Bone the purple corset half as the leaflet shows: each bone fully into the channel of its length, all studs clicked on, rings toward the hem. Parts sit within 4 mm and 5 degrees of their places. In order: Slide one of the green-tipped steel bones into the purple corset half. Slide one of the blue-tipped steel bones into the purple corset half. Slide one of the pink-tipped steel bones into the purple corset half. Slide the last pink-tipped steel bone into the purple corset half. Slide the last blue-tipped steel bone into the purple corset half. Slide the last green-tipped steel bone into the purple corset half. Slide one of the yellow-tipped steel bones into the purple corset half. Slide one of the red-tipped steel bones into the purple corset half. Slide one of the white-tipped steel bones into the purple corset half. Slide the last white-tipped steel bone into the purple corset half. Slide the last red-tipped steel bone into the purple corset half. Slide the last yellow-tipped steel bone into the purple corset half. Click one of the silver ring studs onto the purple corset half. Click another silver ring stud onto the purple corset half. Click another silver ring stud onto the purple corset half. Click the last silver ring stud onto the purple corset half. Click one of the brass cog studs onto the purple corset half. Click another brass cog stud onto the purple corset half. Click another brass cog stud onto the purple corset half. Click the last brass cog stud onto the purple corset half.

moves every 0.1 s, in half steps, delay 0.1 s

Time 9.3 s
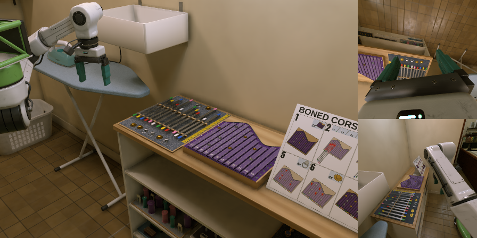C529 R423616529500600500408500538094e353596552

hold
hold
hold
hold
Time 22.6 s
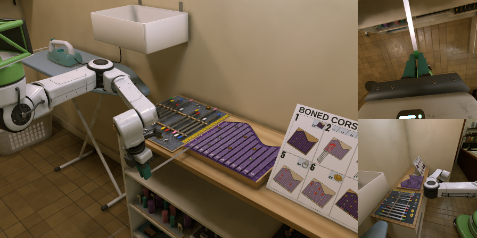C529 R472685480516597516572500431010e423613543

R574500578
R574498578
R574498578
R574500578e500500500
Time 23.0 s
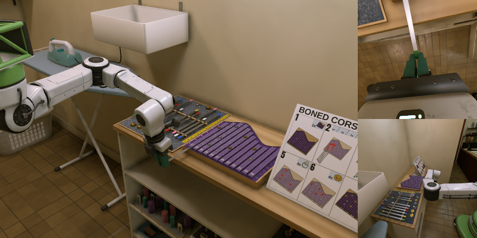C529 R485685494515598516572500431010e421612545

R571500575
R557500560
R542500543
R526498526
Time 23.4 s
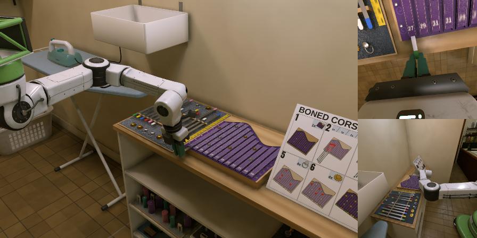C529 R500685511516598516572500431010e422613544

R515498517
R507498507
R502500501502500501510
R500500500502500501505
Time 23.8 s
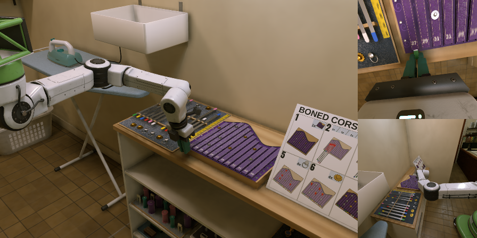C529 R503685514516597516572500430010e423614544

hold
R500498500
hold
hold
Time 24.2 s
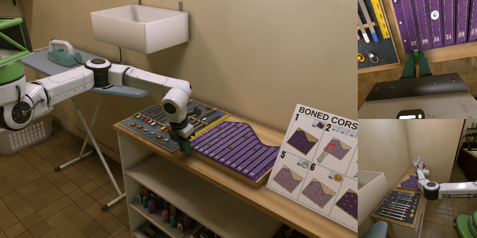C529 R503685514515597516572500431017e423614544

hold
hold
R500480500
R495460504
R480454525
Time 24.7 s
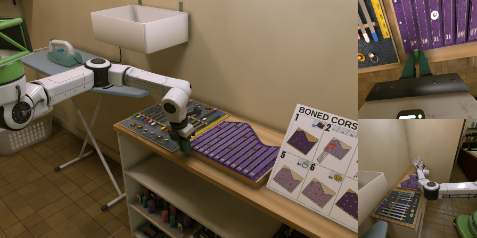C529 R504682514515597516572500430015e422612544

R462464549
R446478570e431476534
R438490579
R433498583500498500500
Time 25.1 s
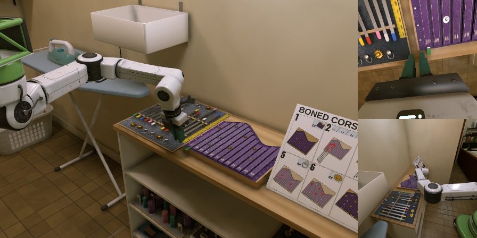C529 R497676523516597516572500431015e413608549

R436498583
R436502583500500500500e413498525
R435500584e414496519
R435500584e417498516
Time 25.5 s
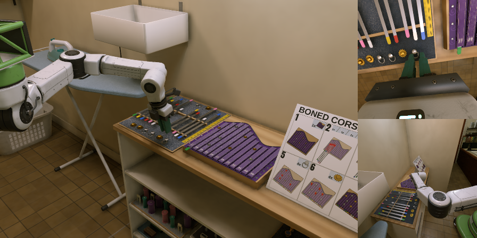C529 R483676540516597516572500431015e395608555

R433502583e420506511
R435496584e425498507
R434504581e427506503
R435498584501500498500e429502500
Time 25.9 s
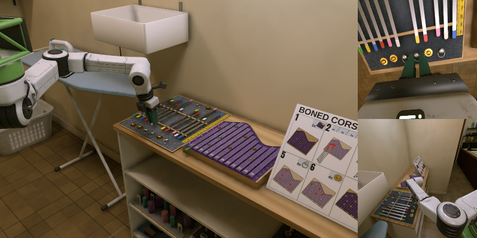C529 R469676558516597516572500431015e378608558

R436498583
R438502579
R445504572
R462518549
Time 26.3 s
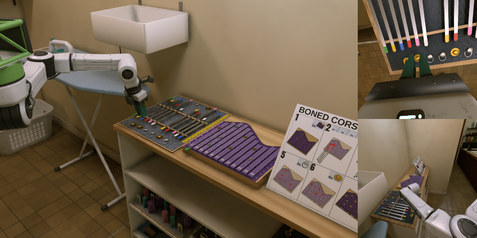C529 R456676575517597517572500431015e364609557

R480524525
R492518509
hold
hold
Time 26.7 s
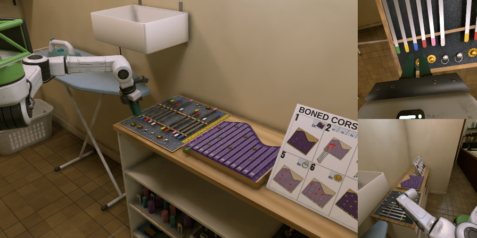C529 R450680583517597517572499431015e360612557

hold
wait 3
R509514508
R516530515e522514502
R515538514e522516502
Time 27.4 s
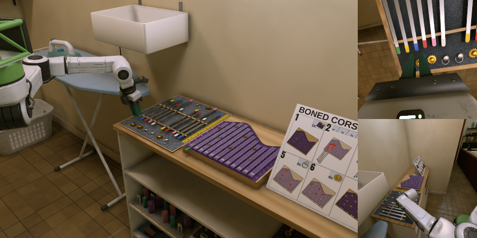C529 R451681583517597517572500431015e361613557

R507532507
R503524502
R502512501
R499506502
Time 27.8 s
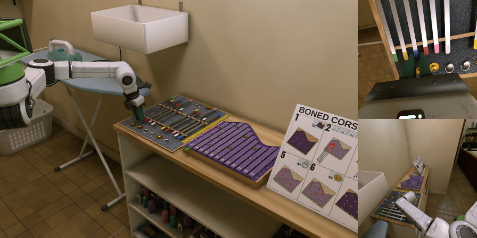C529 R453688585517597517572500431015e364616557

R500502500
hold
R500500500500500500485
hold
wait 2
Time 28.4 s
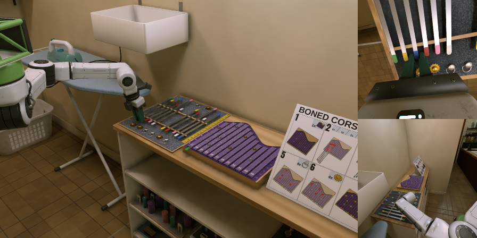C529 R453689585517597517572500431015e364617557

hold
hold
hold
hold
R498478499
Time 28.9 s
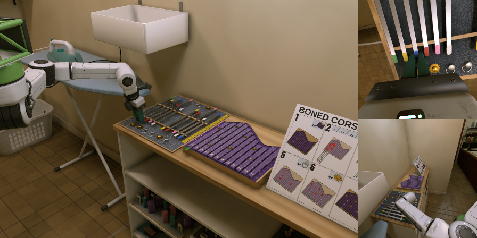C529 R453689585517597517572500431010e364617557

R498456499
R500448500
R503454499
R501472498
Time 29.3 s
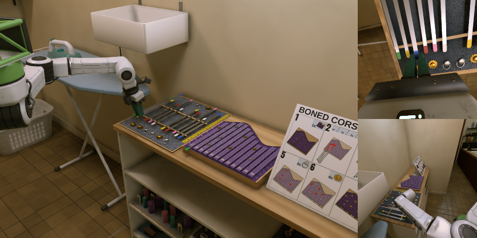C529 R453681585517597517572500431010e363614557

R500488500
hold
hold
hold
R501498477e497488501
